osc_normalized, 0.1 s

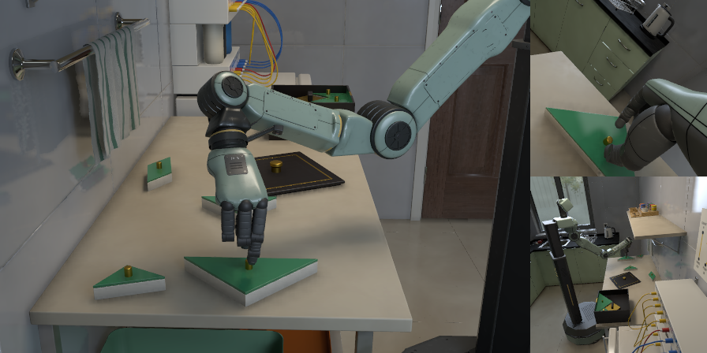R 714 50 869, 0 0 -100, 27 96 0, 19, tips 19 30 149, 20 83 151, 8 52 89, -13 48 80. Base. Camera 1129 875 1332, -45 -83 -34, -88 48 0

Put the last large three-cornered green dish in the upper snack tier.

[0.004, -0.003, -0.038, 0.000, 0.000, -0.006, 0.81, 0.000, 0.016, 0.000, 0.003, -0.014, 0.000, 0.000, 0.000, 0.000, 0.000, 0.000, 0.000, 0.000, 0.000, 0.000]
